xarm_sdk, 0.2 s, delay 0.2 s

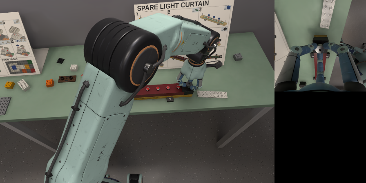R 398 -384 71, 2 -1 -100, -88 48 -2, 20, tips 0 -18 146, 16 8 146, -16 9 146. Base. Camera -29 -196 722, 53 5 -85, -3 -100 -7
arm.set_servo_cartesian([397.8, -383.6, 70.8, -179.0, -0.1, -118.7])
arm.set_gripper_position(119)
arm.move_thumb(0.0, -17.9, 146.2)
arm.move_index(15.5, 8.4, 145.9)
arm.move_middle(-15.8, 9.0, 145.6)
base.move(0.0, 0.0, 0.0)

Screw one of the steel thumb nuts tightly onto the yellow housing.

arm.set_servo_cartesian([397.9, -384.0, 71.4, -179.2, 0.0, -120.8])
arm.set_gripper_position(29)
arm.move_thumb(0.0, -4.9, 139.8)
arm.move_index(1.2, -0.7, 137.4)
arm.move_middle(-2.3, -0.9, 137.6)
base.move(0.0, 0.1, 0.0)
